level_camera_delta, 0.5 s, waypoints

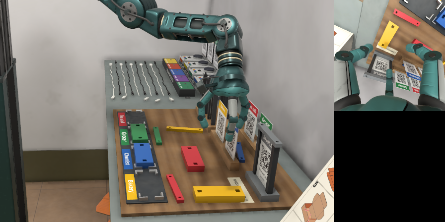R 168 420 986, 0 100 0, -10 0 100, 86, tips 0 -51 153, 45 26 153, -44 26 153. Base. Camera 633, 2 36 93, 100 -5 0

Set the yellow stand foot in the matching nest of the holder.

R500625501500500500501t500500500i500500500m500500500 B500500500
